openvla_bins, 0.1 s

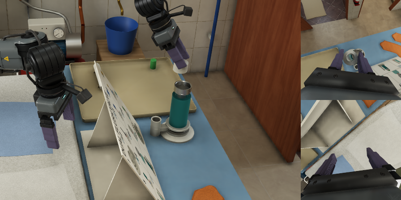R -221 73 1238, 5 77 63, -25 62 -74, 94. L 99 -123 1539, 49 78 39, -22 55 -81, 43. Base. Camera 1030, 8 -81 -58

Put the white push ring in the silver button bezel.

128 128 128 128 128 128 255 130 135 121 127 134 132 90 128 128 128
